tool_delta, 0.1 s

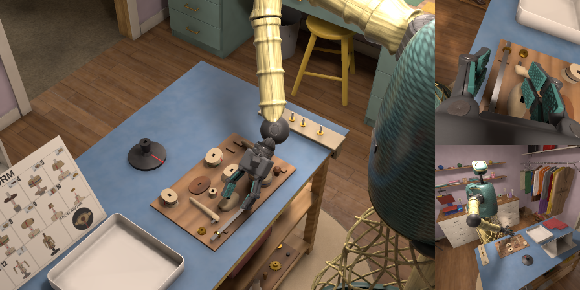R 35 1303 1036, -49 64 -59, -78 -2 63, 62. Base. Camera 1400, -1 72 69, 100 2 0

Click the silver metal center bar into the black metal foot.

R495499505499500501464 B500500500
